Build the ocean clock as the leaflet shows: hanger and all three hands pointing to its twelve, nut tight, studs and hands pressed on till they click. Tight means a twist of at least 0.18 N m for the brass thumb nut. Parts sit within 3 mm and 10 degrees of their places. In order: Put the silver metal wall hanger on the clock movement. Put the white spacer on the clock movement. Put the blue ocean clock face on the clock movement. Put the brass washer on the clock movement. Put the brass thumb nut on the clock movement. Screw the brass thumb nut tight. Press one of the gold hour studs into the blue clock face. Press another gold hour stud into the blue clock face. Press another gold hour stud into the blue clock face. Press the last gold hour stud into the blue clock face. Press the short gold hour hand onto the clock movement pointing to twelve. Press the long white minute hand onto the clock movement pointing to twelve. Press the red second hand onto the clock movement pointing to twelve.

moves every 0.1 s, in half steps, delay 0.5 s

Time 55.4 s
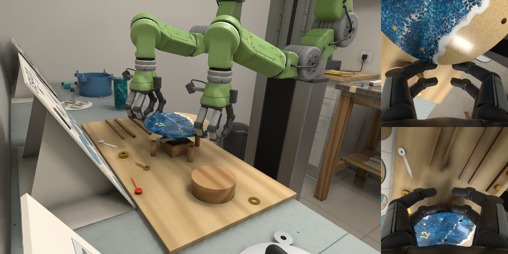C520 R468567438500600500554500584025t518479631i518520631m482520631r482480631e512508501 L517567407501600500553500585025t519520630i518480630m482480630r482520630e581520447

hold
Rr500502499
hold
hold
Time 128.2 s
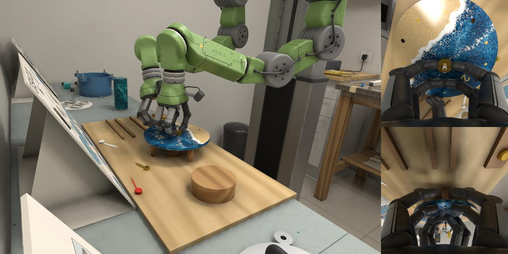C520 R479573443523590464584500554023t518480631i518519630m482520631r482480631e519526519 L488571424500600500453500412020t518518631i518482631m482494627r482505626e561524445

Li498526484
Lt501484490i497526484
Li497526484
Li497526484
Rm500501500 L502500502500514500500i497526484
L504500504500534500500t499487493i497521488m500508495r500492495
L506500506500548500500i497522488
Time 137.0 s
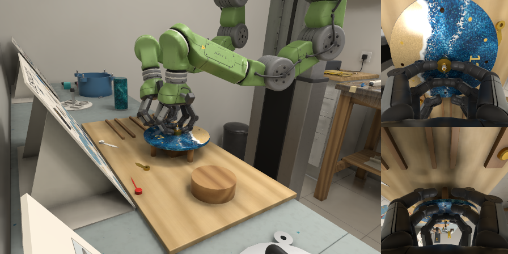C520 R479573443523591464584500554023t518480631i518519630m482519630r482481630e519526519 L490571426500600500409499458020t518517630i518481630m482495629r482505629e563527446

Rr500497501 L504498502500516500500
L506498502500526500500
Rr500497502 L504500502500518500500
L502500502500508500500
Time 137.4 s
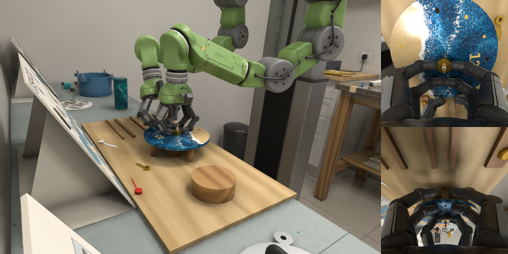C520 R479573443523591464584500554023t518480631i518519630m482519630r482481630e520526519 L490571426500600500409500459020t518517630i518481630m482495629r482505629e563528446

L502498502
hold
hold
Rm500501502 Lt500492496i500512495m500511494r500489494
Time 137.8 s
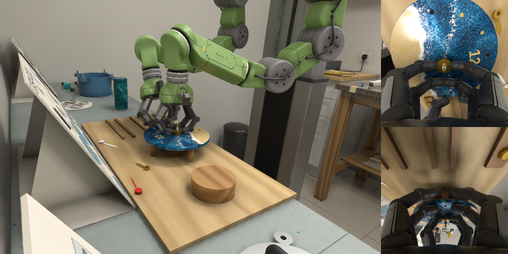C520 R479573443523591464584500554023t518480631i518519630m482519630r482480630e520526519 L491571427500600500405500470020t518517630i518481630m482495629r482505629e563528446

Lt500501500i500501500m500501500r500499500
Li500499500m500499500r500501500
L502500502t500501500i500499500m500499500
Lt500501499i500499499m500499499r500501499
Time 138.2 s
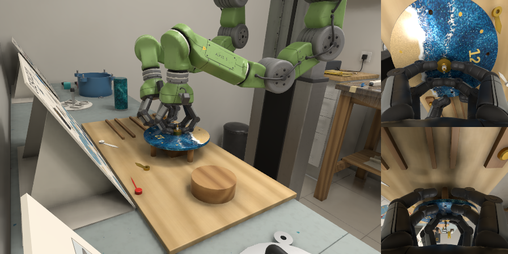C520 R479573443523591464584500554023t518480631i518519630m482520630r482480630e520526519 L491571427500600500404500471020t518517630i518481630m482495629r482505629e563528446

Lt500502499i500498499m500498499r500502499
Lt500508501i500491500m500487500r500513500
Rm500502501r500498501 Lt500510501i500490501m500484501r500517501
Lt500508500i500494500
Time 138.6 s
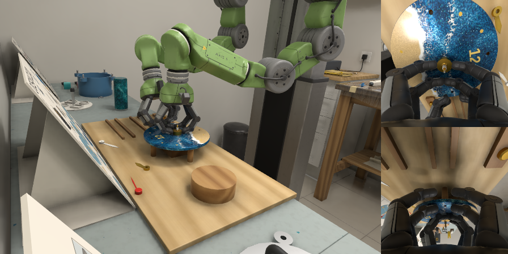C520 R479573443523590464584500554023t518480631i518519630m482519631r482480631e520526519 L491571427500600500404500471024t518519631i518479630m482493630r482507630e563528446

Li500499501
Rr500499501 Lt500506501i500502500m500497500
Lt500501500i500505500
Lt500498500i500504500m500499500
hold
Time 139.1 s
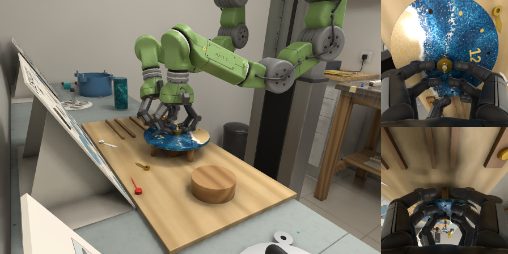C520 R479573443523590464584500554023t518480631i518519630m482519631r482480631e519526519 L491571427500600500404500471040t518527631i518471630m482481630r482519630e563528446

hold
Lt500495500
Lt500493498i500508497m500508497r500492497
Lt500489496i500514494m500514494r500486494
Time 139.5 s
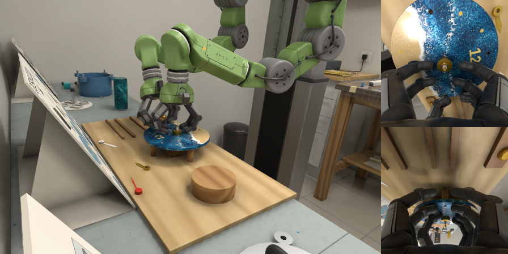C520 R479573443523591464584500554023t518480631i518519630m482519631r482480631e519526519 L491571427500600500404500471042t518531631i518474630m482476630r482524631e563528446

Lt500500501i500499501m500498501r500502501
Lt500503502
R502502502 Li500493503
R502498502 Li500496501m500496501r500504501
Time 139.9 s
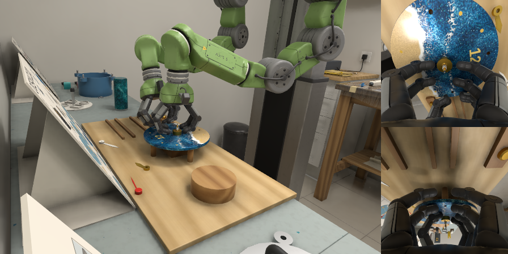C520 R479573443523591464584500554023t518480631i518519630m482520631r482480631e519526519 L491571427500600500404500471033t518525630i518477630m482477630r482523630e563528446

R502494502
R502490500r500499501
R502488500m500499499r500501499
R502488500
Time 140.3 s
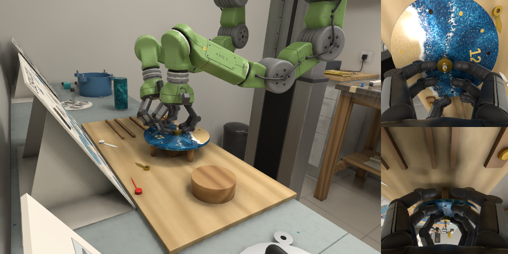C520 R479573443523591464584500554023t518480631i518519630m482520631r482480631e520526519 L491571427500600500404500471032t518524631i518477630m482477630r482523631e563528446

R502490500
hold
hold
hold
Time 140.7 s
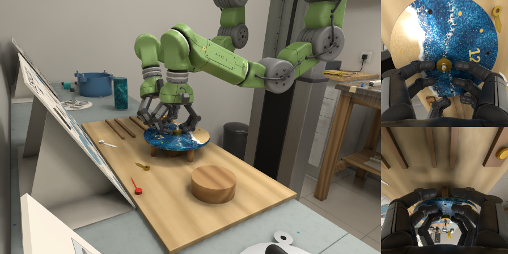C520 R479571443523591464584500554023t518480631i518519630m482521632r482480632e519525519 L491571427500600500404500471034t518525631i518475630m482476630r482524631e563528446

R511498519508500506500 L506476492500498500500i500500501
R524498539517500513500 L515454479500494500500
R539498558527500517500e519500511 L531444454500484500500i500501500e511460487
R546500569535500520500 L544446432500474500500
R544510567535500522500 L552456419500470500500
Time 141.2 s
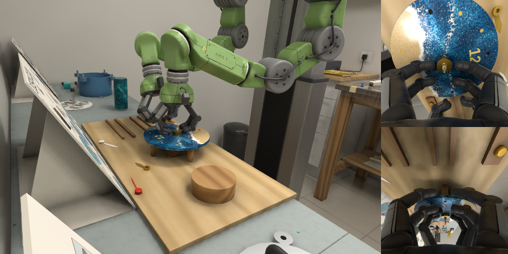C520 R479570443523591465584500554023t518480631i518519630m482520631r482480631e519525518 L491571427500600500404500471034t518525631i518475630m482475630r482524631e563528446

R537520558531500520500 L555466411500470500500
R526520541523500513500 L555476409500470498500
R517518527516500507500 L555488409500470498500
R509510515 L555496407498470498500
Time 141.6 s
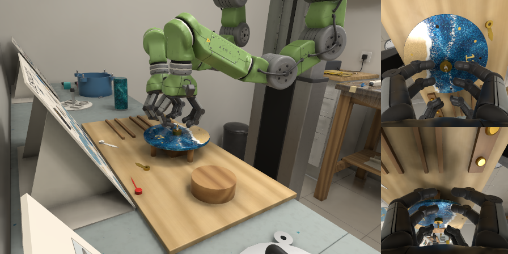C520 R486570455511598482584500554023t518480631i518519630m482520631r482480631e527525524 L496560417499600500408499460034t518525631i518475631m482475630r482524631e566521444

L557498407498468500500
R502500502 L555498415498470500500
R502500502 L548498424498476500500
L537498442498484500500
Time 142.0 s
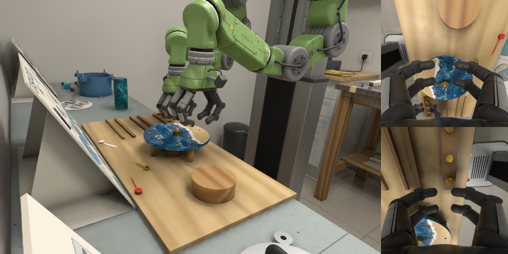C520 R491574464500600499584501554023t518480631i518519630m482520631r482480631e533525529 L509555397499600501420500440033t518525631i518475631m482475630r482524631e569517438

L526498461498490498500
L513498483
L504500496
L500498502
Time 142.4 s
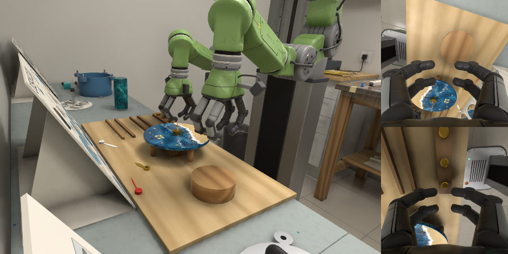C520 R491574465500600500584500554023t518480631i518519630m482520631r482480631e533525529 L520555378499600501434500424033t518525631i518475631m482475630r482524631e571517431

hold
Le508472508
Le508472508
Le508472508
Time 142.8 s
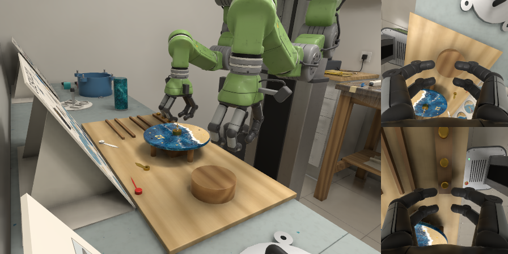C520 R491575465500600500584500554023t518480631i518519630m482520631r482480631e533525529 L524555373500600501438500422033t518525631i518475631m482475630r482524631e571516429

Le508472508
Le508472508
Le508472508
Le508472508
Le508472508
Le508472508
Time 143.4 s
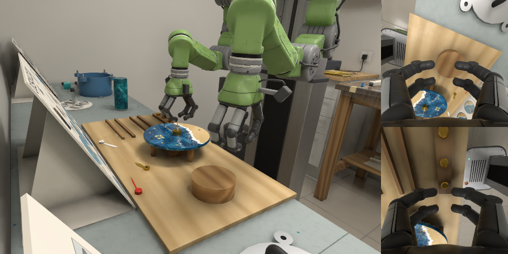C520 R491575465500600500584500554023t518480631i518519630m482520631r482480631e533525529 L524555373500600500438500422033t518525631i518475631m482475630r482524631e571516429

R500500504
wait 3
R502514502502500500500
R502528502
R502530502 L500498502
R500522502
R502512502
hold
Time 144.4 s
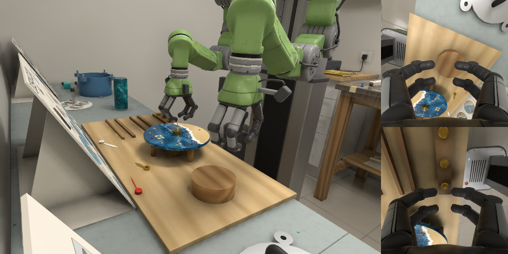C520 R491576465500600500584500554023t518480631i518519630m482520631r482480631e533525529 L524555373500600500438500422033t518525631i518475631m482475630r482524631e571516429

hold
Rt500503500i500497500m500497500r500503500
Rt500505500i500495500m500495500r500505500
Rm500495500r500505500
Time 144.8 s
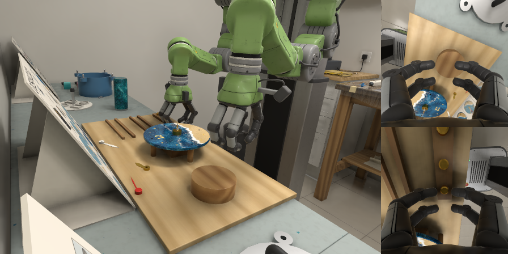C520 R491581465500600501584499554023t518480631i518519630m482520631r482480631e533527529 L524555373500600500438500422033t518525631i518475631m482475630r482524631e571516429

Rt500504500i500495500m500495500r500505500
Rt500503500i500495500m500495500r500505500
Rt500503499i500495500m500495500r500505500
Rt500498499i500501500m500495500r500505500
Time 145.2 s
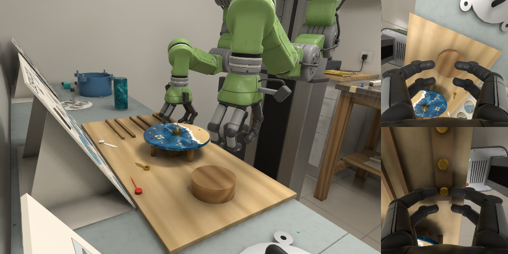C520 R492581466500600501584499554018t518483631i518517630m482518631r482483631e533527529 L524555373500600500438500422033t518525631i518475631m482475630r482524631e571516429

Ri500501499m500495500r500505500
Rm500495500r500505500
Rt500501500i500499500m500497500r500502500
Rt500504499i500496499m500497498r500502498
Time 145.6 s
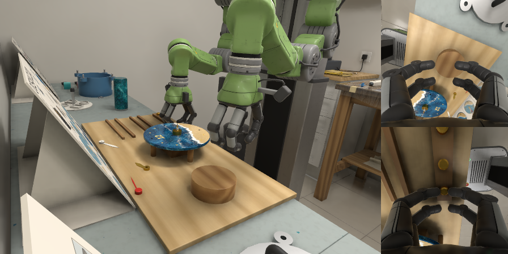C520 R492581466500600501584499554011t518486631i518514631m482513631r482488631e533527529 L524555373500600500438500422033t518525631i518475631m482475630r482524631e571516429

Rt500503500i500498500m500497499r500503499
Rt500501500m500499499r500501499
Rt500503499i500496498m500496498r500504498
Rt500504498i500495497m500494497r500506497
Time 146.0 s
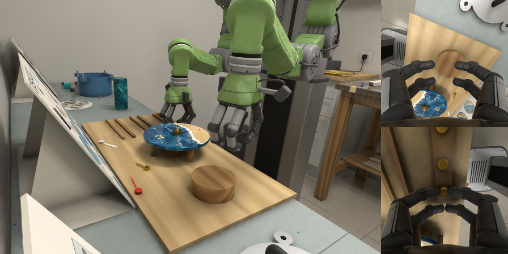C520 R492581466500600501584499554014t518484630i518514630m482507631r482493631e533527529 L524555373500600500438500422033t518525631i518475631m482475630r482524631e571516429

hold
Ri500494497m500494497
Rt500504498i500493497m500493497r500507497
hold
L504498502
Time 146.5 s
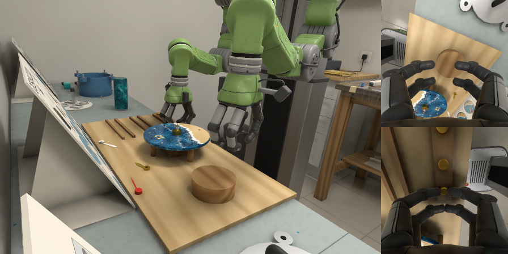C520 R492581465500600501584499554010t518487630i518513630m482506630r482494630e533527529 L524555373500600500438500422033t518525631i518475631m482475630r482524631e571516429

R500496502 L518498501500496502500
R500492502e498500498 L534498498500490502500e520494509
R500486500e498502498 L548500495500488500500e525488513
R502480498 L552498493500488500500
R504472492 L542500496500490500500
R505464482 L528498498500492498500
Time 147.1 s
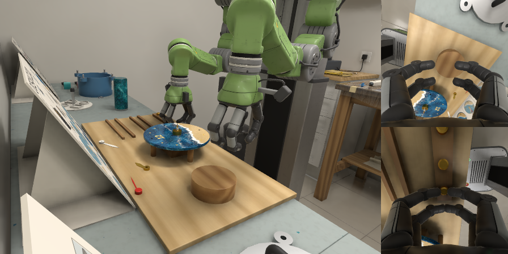C520 R492581466500600501584499554010t518487630i518513630m482506631r482494631e533527529 L524555373500600500438500421033t518525631i518475631m482475630r482524631e572517429

R508452458 L514498499
R514446435
R518446419
R521452413
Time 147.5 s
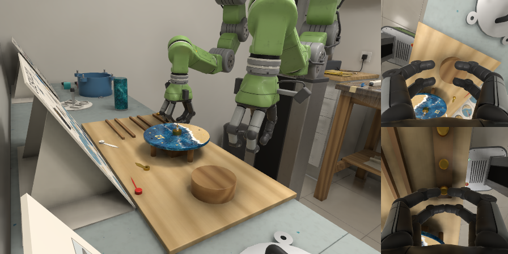C520 R492577465500600501584500554010t518487631i518513630m482506631r482494631e533527529 L535555371499600500446499416033t518525631i518475631m482475630r482524631e577515432

R521464409
R521476407
R521488405 Le502492502
R521498405
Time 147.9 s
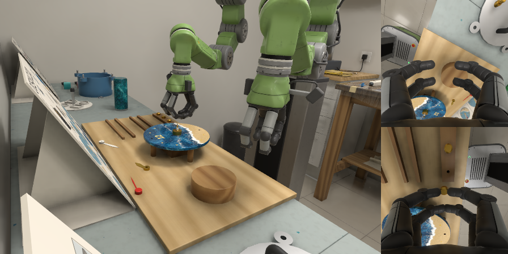C520 R495566452500600501584499554010t518487631i518513630m482506631r482494631e528521518 L537555371500600500447500415033t518525631i518475631m482475630r482524631e578515432

R523506405
R521512405
R519516413
R516518425
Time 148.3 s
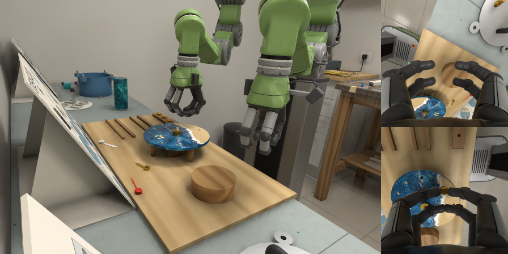C520 R499561431500600502584499554010t518487631i518513630m482506631r482494631e525516500 L537555371500600500447500415033t518525631i518475631m482475630r482524631e578514432

R513516447 L502498504
R508512466
R505506484498500500500
hold
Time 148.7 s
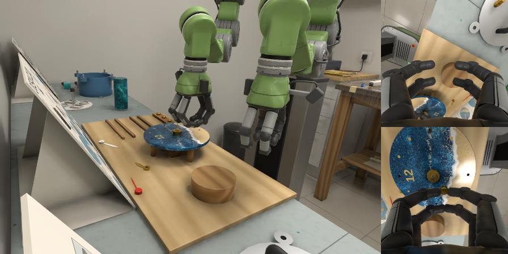C520 R504563410500600502584498554010t518487631i518513630m482506631r482494631e523511482 L537555371500600500447500415033t518525631i518475631m482475630r482524631e578514432

hold
hold
R500498502498500502500
hold
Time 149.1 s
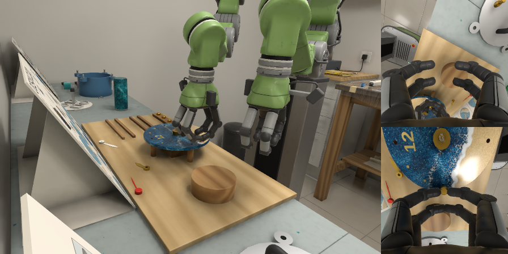C520 R506566401500600502584499554010t518487631i518513630m482506631r482494631e523507475 L537555371500600500447500415033t518525631i518475631m482475630r482524631e578514433

hold
hold
hold
hold
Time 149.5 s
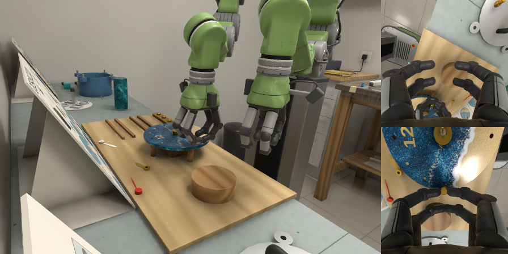C520 R506566400500600501584499554010t518487631i518513631m482506631r482494631e524507475 L537555371500600500447500415033t518525631i518475631m482475630r482524631e578514433

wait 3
R498500508500500498500
R497502510
R497502512
R495502512502500498500
R498502508
hold
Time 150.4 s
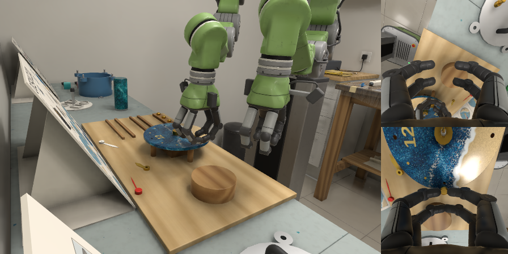C520 R506566401500600501584499554010t518487631i518513631m482506631r482494631e523508475 L537555371500600500447500415033t518525631i518475631m482475630r482524631e578514433

R500502502
R500504502
hold
R502502504
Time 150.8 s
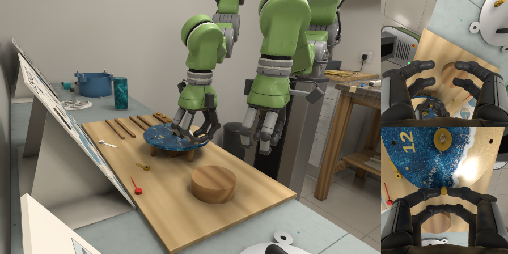C520 R505567402501600502584498554010t518487631i518513631m482506631r482494631e523508476 L537555371500600500447500415033t518525631i518475631m482475630r482524631e578514433

hold
R500502504
R500502502
R500502502
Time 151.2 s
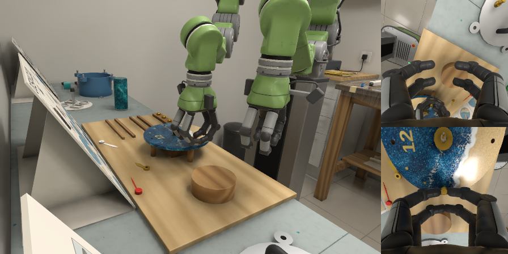C520 R505568402501600502584498554010t518487631i518513631m482506631r482494631e523508476 L537555371500600500447500415033t518525631i518475631m482475630r482524631e578514433

R502502502
R502502504
hold
hold
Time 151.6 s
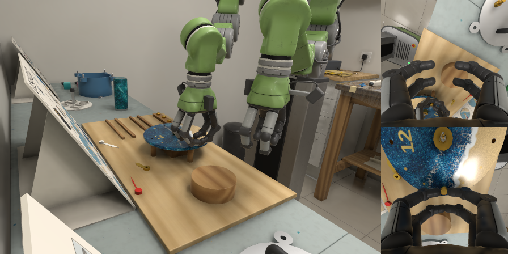C520 R505569402501600502584498554010t518487631i518513631m482506631r482494631e523509476 L537555371500600500447500415033t518525631i518475631m482475630r482524631e578514433

hold
hold
hold
hold
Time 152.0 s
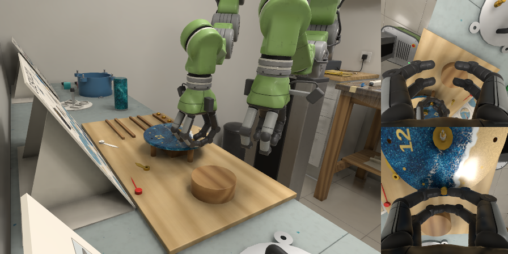C520 R505569402501600502584498554010t518487631i518513631m482506631r482494631e523509476 L537555371500600500447500415033t518525631i518475631m482475630r482524631e578514433

hold
R500498504
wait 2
R500500502t500506497i500492496m500491495r500508495
R500502502t500510494i500486492m500486490r500514490
R500504504t500514491i500481488m500481486r500519486
R500506504i500480487m500480485
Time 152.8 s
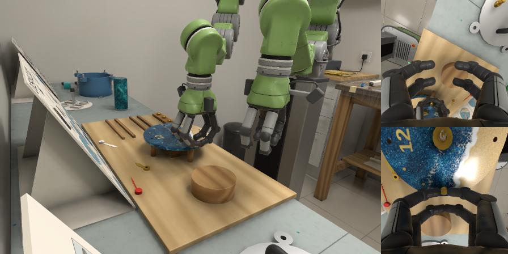C520 R505569402501600502584498554010t518487631i518513631m482506631r482494631e523509476 L537555371500600500447500415033t518525631i518475631m482475630r482524631e578514433

R500508504t500515491i500479487r500520486
R500510504
R500514504t500514491
R500516506
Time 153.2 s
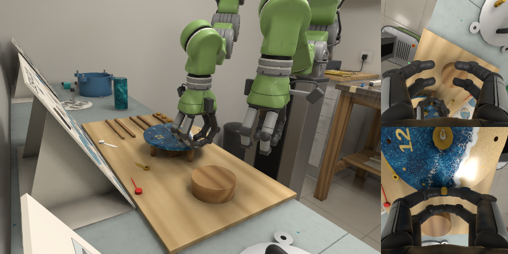C520 R505570402501600502584498554010t518487631i518513631m482506631r482494630e523509476 L537555371500600500447500415033t518525631i518475631m482475630r482524631e578514433

R500516506
R500514506
R500510506
R500506506
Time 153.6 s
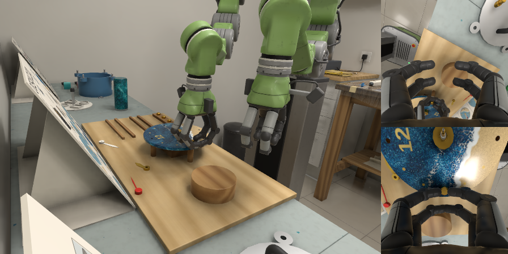C520 R505570402501600502584498554010t518488630i518513631m482505630r482495630e523509476 L537555371500600500447500415033t518525631i518475631m482475630r482524631e578514432

R500502506
R500498506
hold
hold
Rt500511493i500483490m500485490r500515490
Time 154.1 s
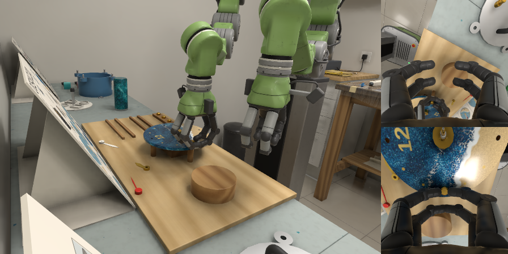C520 R505570402501600502584498554010t518488630i518513630m482505630r482495630e523509476 L537555371500600500447500415033t518525631i518475631m482475630r482524631e578514432

Rt500504498i500494497m500494497r500506497
Rt500499500i500501500m500500501r500500501
Rm500501500r500499500
Rt500498500i500503500m500501499r500499499
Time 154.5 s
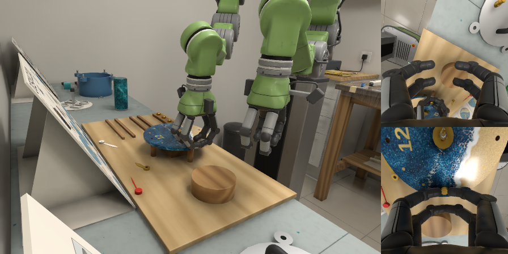C520 R505570402501600502584498554010t518487631i518513631m482506631r482495630e523509476 L537555371500600500447500415033t518525631i518475631m482475630r482524631e578514433

Rt500497500i500503500m500502499r500498499
Rt500494500i500506500m500506499r500493499
R502498502t500494500i500507500m500511500r500489500
Rt500497500i500504500m500510500r500490500
Ri500500499
hold
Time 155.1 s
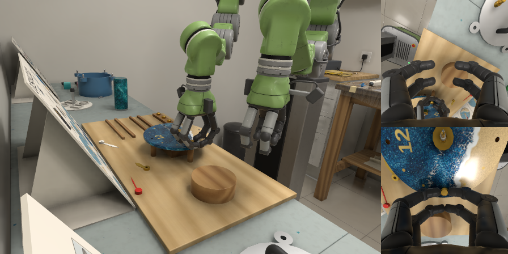C520 R505570403501600502584498554014t518485631i518515631m482507631r482493630e523509476 L537555371500600500447500415033t518525631i518475631m482475630r482524631e578514433

Ri500499500
Rm500501500
hold
hold
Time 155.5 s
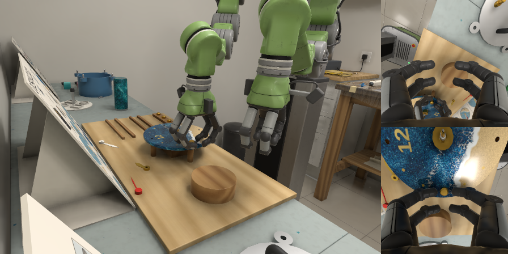C520 R505570403501600502584498554024t518480631i518520631m482518630r482482630e523509476 L537555371500600500447500415033t518525631i518475631m482475630r482524631e578514433

R497480514
R494462528
R485456555
R480462581
R477466593500500500500
R475472597
R475480599
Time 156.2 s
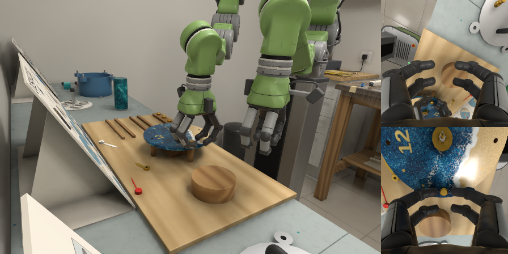C520 R504566405501600502584498554023t518481631i518520631m482519631r482481630e523510479 L537555371500600500447500415033t518525631i518475631m482475630r482524631e578514433

R475486599502500500500
R473492599
R475500599
R475514599502500500500
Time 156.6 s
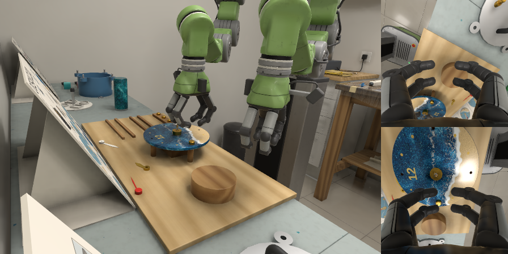C520 R499559424501600500584499554023t518481631i518519631m482519631r482481630e523514494 L537555371500600500447500415033t518525631i518475631m482475630r482524631e578514433

R475526597
R477540591
R479552585
R480554575
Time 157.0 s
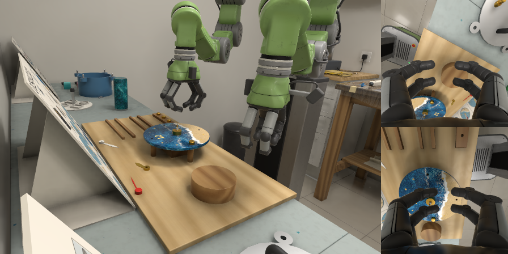C520 R494557442501600500584499554023t518481631i518519631m482519631r482481630e525517511 L537555371500600500447500415033t518525631i518475631m482475630r482524631e578514432

R485548563500500502500
R489536547
R492524534
R495512518
